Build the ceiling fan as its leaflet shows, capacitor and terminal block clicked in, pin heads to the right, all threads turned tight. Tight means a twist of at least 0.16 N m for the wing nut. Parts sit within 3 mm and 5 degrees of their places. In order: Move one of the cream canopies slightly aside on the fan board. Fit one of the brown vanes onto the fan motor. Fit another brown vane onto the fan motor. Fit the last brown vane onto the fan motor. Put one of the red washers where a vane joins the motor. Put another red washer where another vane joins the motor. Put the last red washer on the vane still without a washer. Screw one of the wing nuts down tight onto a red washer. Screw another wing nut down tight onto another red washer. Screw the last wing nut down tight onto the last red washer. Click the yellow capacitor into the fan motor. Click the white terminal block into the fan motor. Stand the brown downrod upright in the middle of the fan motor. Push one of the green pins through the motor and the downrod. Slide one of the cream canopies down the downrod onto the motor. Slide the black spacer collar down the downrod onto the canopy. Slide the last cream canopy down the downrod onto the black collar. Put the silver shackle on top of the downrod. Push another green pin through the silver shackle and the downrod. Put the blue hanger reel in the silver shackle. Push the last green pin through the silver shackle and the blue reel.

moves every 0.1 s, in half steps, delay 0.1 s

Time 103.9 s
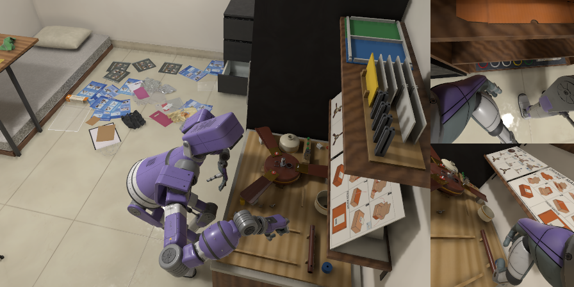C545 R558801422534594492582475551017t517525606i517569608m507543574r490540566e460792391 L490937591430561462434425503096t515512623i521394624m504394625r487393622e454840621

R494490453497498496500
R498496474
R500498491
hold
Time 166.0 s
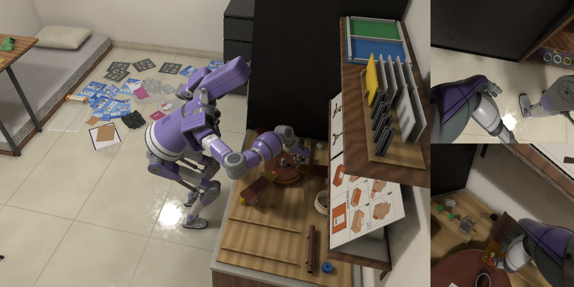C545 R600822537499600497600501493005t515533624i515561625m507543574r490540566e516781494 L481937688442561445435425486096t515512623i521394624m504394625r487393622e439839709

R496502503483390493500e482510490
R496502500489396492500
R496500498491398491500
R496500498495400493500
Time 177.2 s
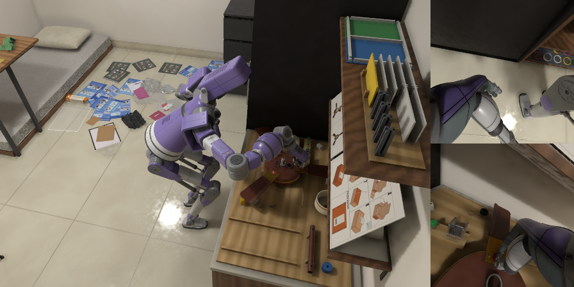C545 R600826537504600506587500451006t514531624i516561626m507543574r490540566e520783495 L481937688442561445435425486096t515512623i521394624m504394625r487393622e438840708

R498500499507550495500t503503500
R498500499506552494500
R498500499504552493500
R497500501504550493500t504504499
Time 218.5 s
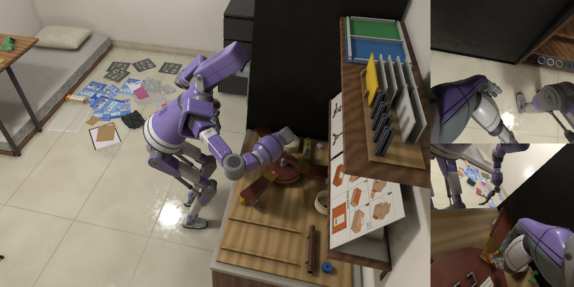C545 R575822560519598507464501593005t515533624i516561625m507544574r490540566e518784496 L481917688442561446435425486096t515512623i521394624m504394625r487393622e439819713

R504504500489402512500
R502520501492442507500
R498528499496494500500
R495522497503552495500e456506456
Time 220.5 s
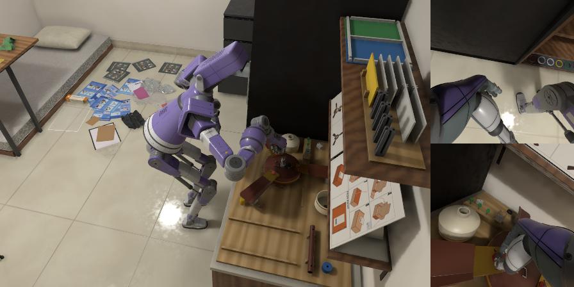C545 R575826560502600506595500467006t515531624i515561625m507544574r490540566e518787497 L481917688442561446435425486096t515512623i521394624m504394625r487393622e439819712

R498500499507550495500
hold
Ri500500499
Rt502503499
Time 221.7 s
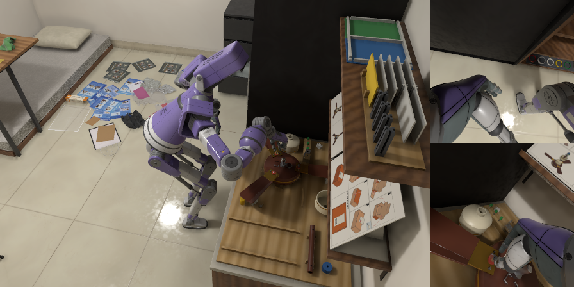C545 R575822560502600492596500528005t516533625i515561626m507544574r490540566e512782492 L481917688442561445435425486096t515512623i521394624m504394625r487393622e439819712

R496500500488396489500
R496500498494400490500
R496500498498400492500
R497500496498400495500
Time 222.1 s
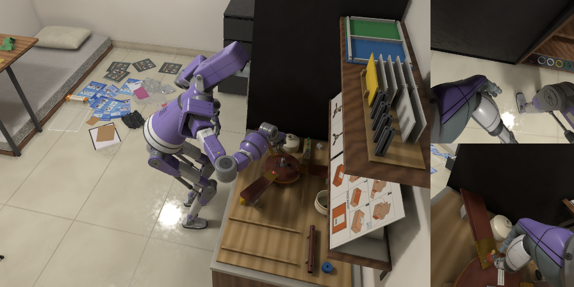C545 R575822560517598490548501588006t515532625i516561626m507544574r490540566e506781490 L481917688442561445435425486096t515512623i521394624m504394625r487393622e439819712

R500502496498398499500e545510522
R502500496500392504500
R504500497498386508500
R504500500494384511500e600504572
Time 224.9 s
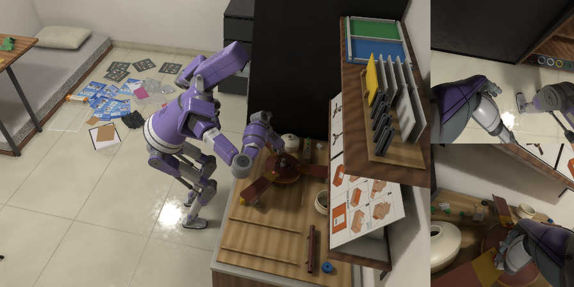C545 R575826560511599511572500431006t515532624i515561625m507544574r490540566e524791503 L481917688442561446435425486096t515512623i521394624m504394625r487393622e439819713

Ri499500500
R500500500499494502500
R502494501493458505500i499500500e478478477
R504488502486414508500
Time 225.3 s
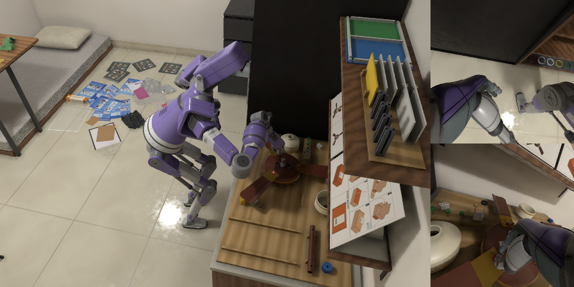C545 R575826560510599511573500432005t515532624i515561625m507544574r490540566e524791503 L481917688442561445435425486096t515512623i521394624m504394625r487393622e439819712

R503482504482392508500t501502500
R502482505478386506500t500500501i500501500
R500486504475384500500t499499500
R498492504478386495500e455478473
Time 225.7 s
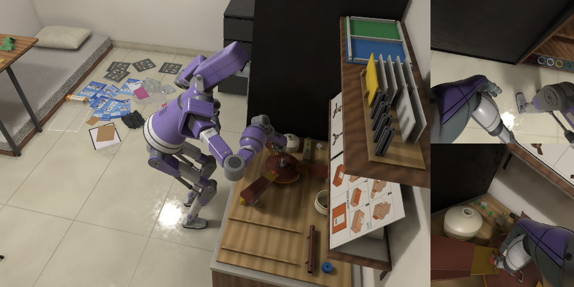C545 R575823560500600500600500497004t516534624i515561625m507544574r490540566e515784494 L481917688442561445435425486096t515512623i521394624m504394625r487393622e439819712

R496496503481388492500e461480479
R497498501485392490500
R496500500492396489500
R496500498496398491500
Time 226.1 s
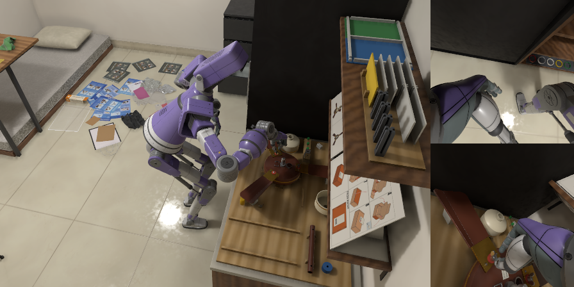C545 R575822560511599488571501571005t515533624i516561625m507544574r490540566e507781490 L481917688442561445435425486096t515512623i521394624m504394625r487393622e439819712

R499500497498402492500
R500500496500400496500
R500500496500396500500
R501500498499390506500e579514547
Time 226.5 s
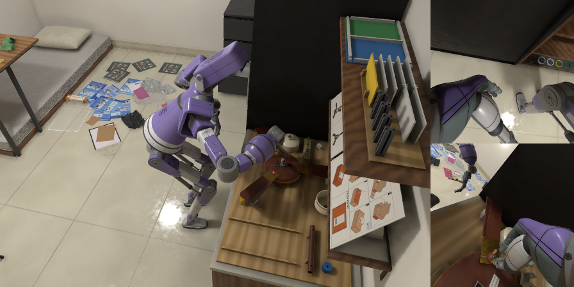C545 R575822560522598499504500600005t515533624i516561625m507544574r490540566e509783491 L481917688442561445435425486096t515512623i521394624m504394625r487393622e439819712

R503500499495388509500
R504500500492386511500
R504504500489398512500e590494581
R502518501489444508500
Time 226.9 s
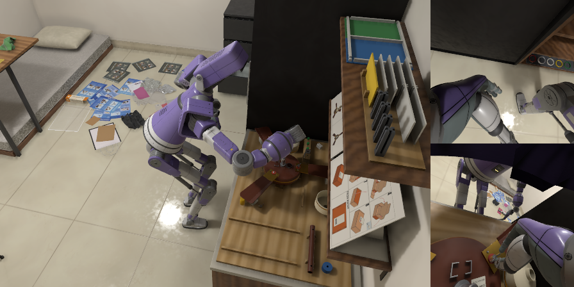C545 R575822560511599512428500570005t515533624i516561625m507544574r490540566e528785505 L481917688442561446435425486096t515512623i521394624m504394625r487393622e439819712

R498528499495494502500
R496522498504554493500
R496510498508594489500
R496500500507612488500e397492417
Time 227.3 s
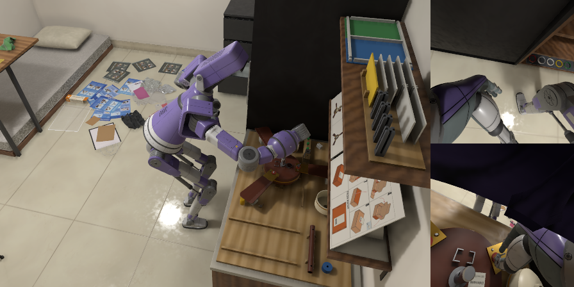C545 R575826560509599511423500564005t515533624i516561625m507544574r490540566e530786507 L481917688442560445435425486096t515512623i521394624m504394625r487393622e439819712

R496500503506616489500
R498500504503608495500i500499500
R498498504501606498500t502500501
R500498504502602501500
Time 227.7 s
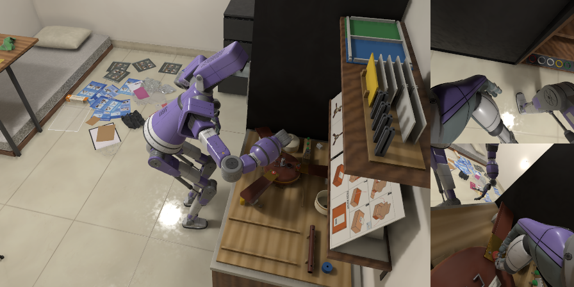C545 R575827560521598500493501600006t514532624i516562626m507544574r490540566e511784492 L481917688442561445435425486096t515512623i521394624m504394625r487393622e439819713

R503498504504596505500
R504500502508598507500i500498500
R504500500511602508500t502501499
R504498500515606510500i500498499e524504511
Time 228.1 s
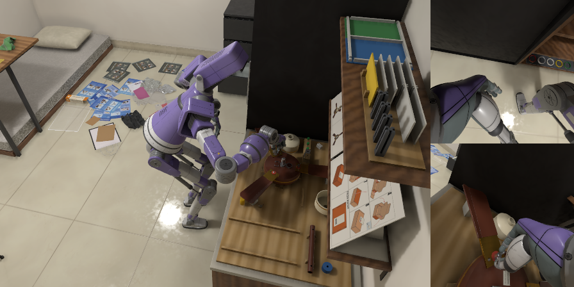C545 R575826560513599489562501578007t515532625i516562626m507544574r490540566e506783490 L481917688442561445435425486096t515512623i521394624m504394625r487393622e439819713

R505500498520612509500t502501499
R505500496522612505500i500498499
R501500494525616500500
R500500496525616495500t501502500e552520535
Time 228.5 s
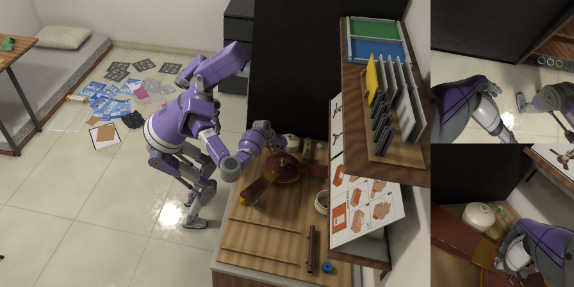C545 R575826560500600498600500510006t516531624i516561625m507544574r490540566e512785493 L481917688442561446435425486096t515512623i521394624m504394625r487393622e439819712

R497500496521614491500
R496498498514592492500t500502500i499499500
R498500499507548495500
hold
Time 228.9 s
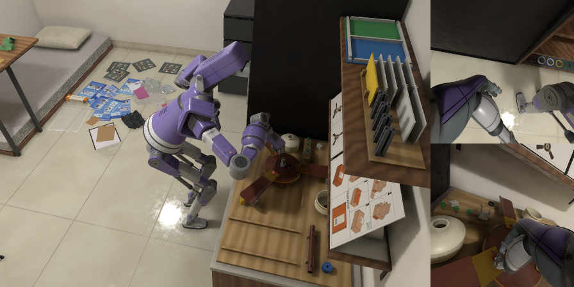C545 R575826560509599511577500436006t515532625i515561625m507544574r490540566e523790501 L481917688442561445435425486096t515512623i521394624m504394625r487393622e439819712

Rt501503499
R500500500
R502496501495478504500
R504490502487434507500i499500500e470472472
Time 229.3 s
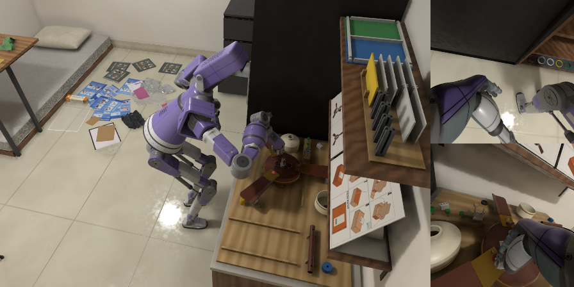C545 R575826560511599511572500431005t515532624i515561625m507544574r490540566e524791503 L481917688442561445435425486096t515512623i521394624m504394625r487393622e439819712

R503484504481400510500e451460455
R503480504477386508500t501501500i500501500
R502482505477384504500t500499501
R500488504476384498500
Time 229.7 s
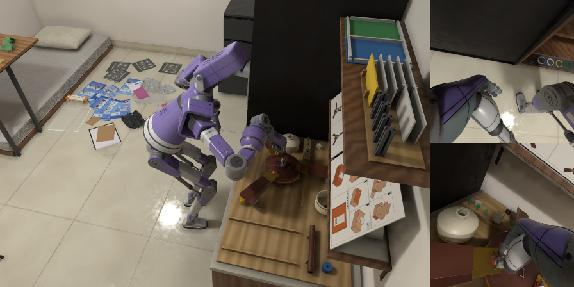C545 R575824560500600501599500486003t516534624i515561626m507544574r490540566e516785495 L481917688442561445435425486096t515512623i521394624m504394625r487393622e439819713

R496494503479386493500
R495496502484388491500
R495498502490394490500t500499500
R498500499494400490500
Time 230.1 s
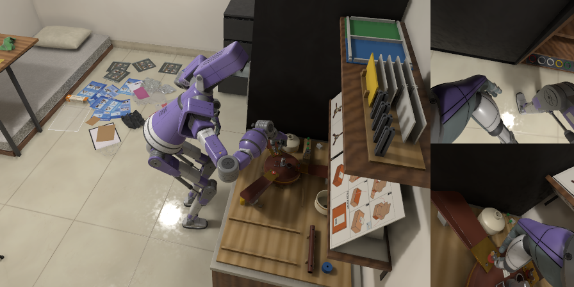C545 R575822560509599487576502565005t515533625i516561625m507544574r490540566e508782491 L481917688442561445435425486096t515512623i521394624m504394625r487393622e439819713

R499500497498400492500e505498503
R499500497500400496500
R500500496501394498500
R500500496500390504500
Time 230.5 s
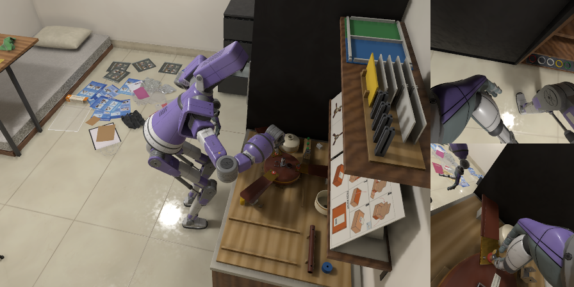C545 R575822560521598496513501599005t515532625i516561625m507544574r490540566e509782491 L481917688442561446435425486096t515512623i521394624m504394625r487393622e439819713

R501500498498386508500e589512558
R504500500493386512500
R504500500488388514500e601492587
R502512501488418509500e569484565
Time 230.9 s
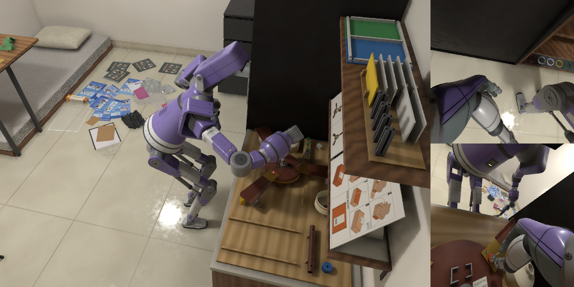C545 R575822560513599511436500577005t515532625i516561625m507544574r490540566e526785503 L481917688442561446435425486096t515512623i521394624m504394625r487393622e439819712

R502526501e528494529
R496526498499526497500e477502476
R496514498507578490500e434514437
R495504497509606487500e403508418
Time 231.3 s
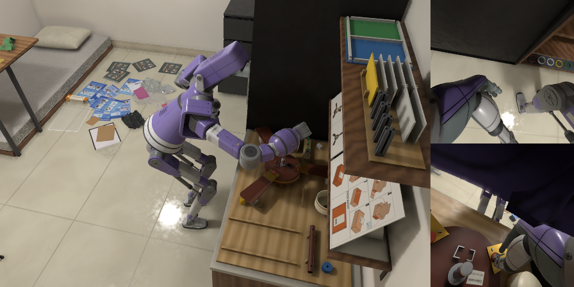C545 R575826560507599509418500557005t515532625i516561625m507544574r490540566e532784509 L481917688442560445435425486096t515512623i521394624m504394625r487393622e439819712

R496500500507614488500
R496500503505614491500t501501500
R500498504503608495500
R502498505501602498500
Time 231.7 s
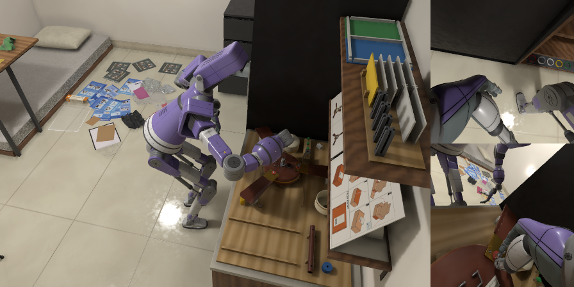C545 R575827560521598502484502599006t514532625i516562626m507544574r490540566e513784493 L481917688442561445435425486096t515512623i521394624m504394625r487393622e439819713

R502498505503600504500
R503498504506596506500t501501499
R504498502510598507500i500499500e504492502
R504498500511600508500i499499500
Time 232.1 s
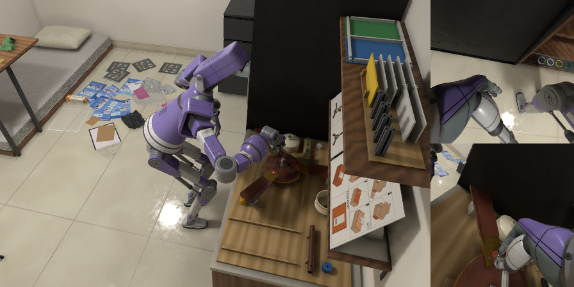C545 R575826560515598489554501584006t515532625i516562626m507544574r490540566e506782490 L481917688442561445435425486096t515512623i521394624m504394625r487393622e439819713

R505498498516604509500
R505500496521610507500e535510519
R503500495524614502500t501502500
R500500496524614497500
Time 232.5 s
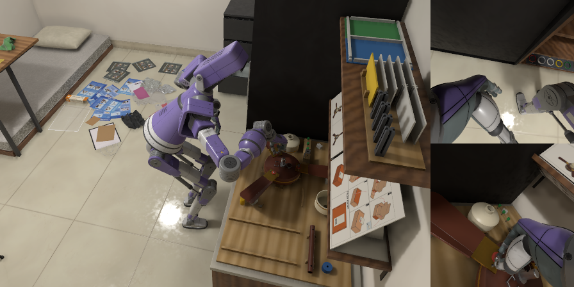C545 R575826560501600495598501522006t515532624i515561626m507544574r490540566e511783492 L481917688442561445435425486096t515512623i521394624m504394625r487393622e439819712

R497500496524614493500e554522539
R497500496519612490500i500499499
R498500499511578492500
R500500500504532497500
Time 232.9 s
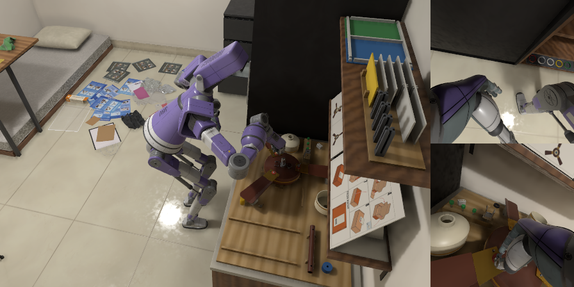C545 R575826560507599510581500442005t515532624i515561625m507544574r490540566e522787500 L481917688442561446435425486096t515512623i521394624m504394625r487393622e439819713

hold
Ri499500500
R500500500500496500500
R502496501494462503500e479482480
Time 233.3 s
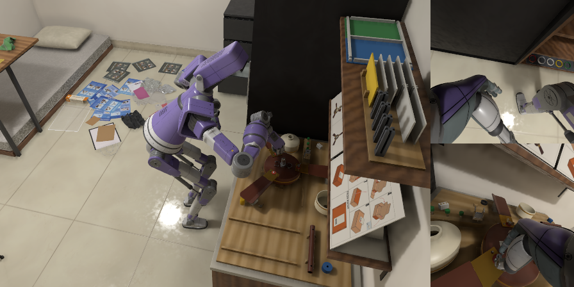C545 R575826560510599510572500431005t514532624i516560625m507544574r490540566e525789503 L481917688442561446435425486096t515512623i521394624m504394625r487393622e439819713

R502488501488416509500i499500500
R502482501481392510500t502502500
R501482503477386505500t501500500i500501500
R500486504477384501500t499499500e451474469
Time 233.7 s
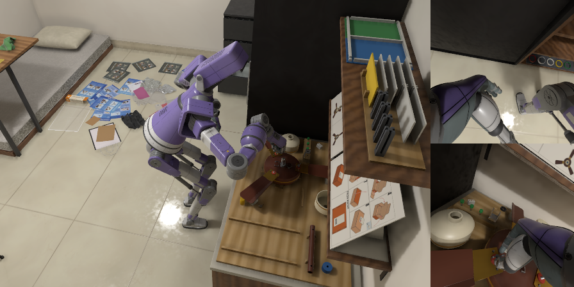C545 R575824560501600505597500474004t516534624i515561625m507544574r490540566e517784496 L481917688442561445435425486096t515512623i521394624m504394625r487393622e439819713

R497492505477386497500e457478474
R496496503481390492500e460486478
R497498501485392490500
R497500501492398489500
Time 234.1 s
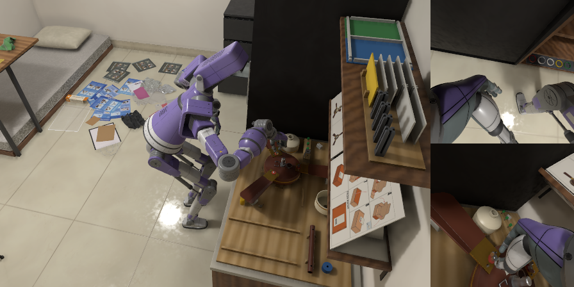C545 R575822560507599489583501555005t515533624i516561625m507544574r490540566e508780491 L481917688442561445435425486096t515512623i521394624m504394625r487393622e439819713

R496502498496400491500
R497500496498402492500
R499500497498400495500
R501500498500398500500
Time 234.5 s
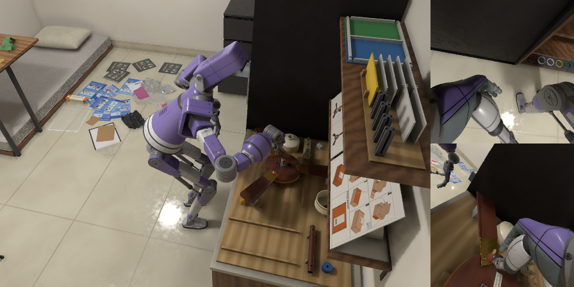C545 R575822560521598495524500597005t515533624i516561625m507544574r490540566e507780490 L481917688442561445435425486096t515512623i521394624m504394625r487393622e439819713

R502500496499392506500e578512545
R504500497495388509500
R504500500492384511500
R504502502489392512500e596494584
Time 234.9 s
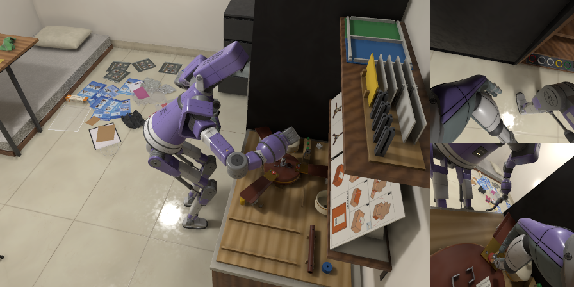C545 R575822560516598509449500586005t515533624i516561625m507544574r490540566e521783499 L481917688442561446435425486096t515512623i521394624m504394625r487393622e439819712

R502514501489432508500
R501526498494476503500
R499522497
R498510499
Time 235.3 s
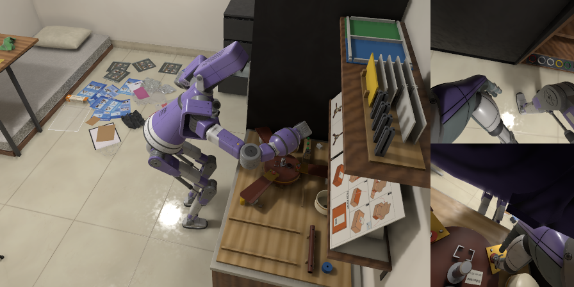C545 R575825560505599510413499549005t515533624i516561625m507544574r490540566e534784511 L481917688442561445435425486096t515512623i521394624m504394625r487393622e439819713

R499502502498500499500
R500500500
R500500500501508498500
R498500499506546494500
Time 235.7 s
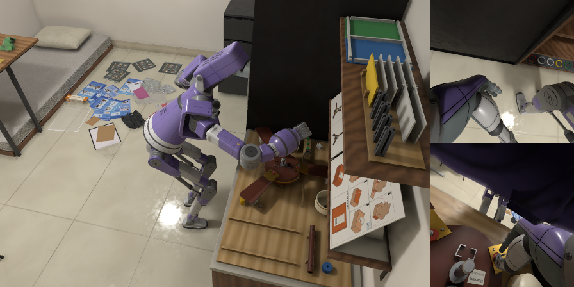C545 R575826560505599510413500549005t515533624i516561625m507544574r490540566e534784511 L481917688442561445435425486096t515512623i521394624m504394625r487393622e439819713

R496500498508586489500
R496500498508606489500e404496421
R496500503507610490500
R498500504505608491500t502500500
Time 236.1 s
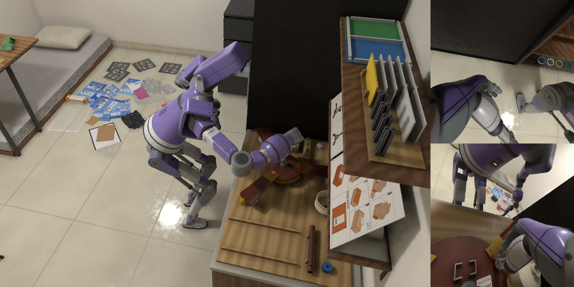C545 R575826560517598508449502586006t514532624i516562625m507544574r490540566e521784499 L481917688442561445435425486096t515512623i521394624m504394625r487393622e439819713

R498498504503606495500i500499500
R501498503503602499500
R503498504504594502500
R503498504504584505500t502501500
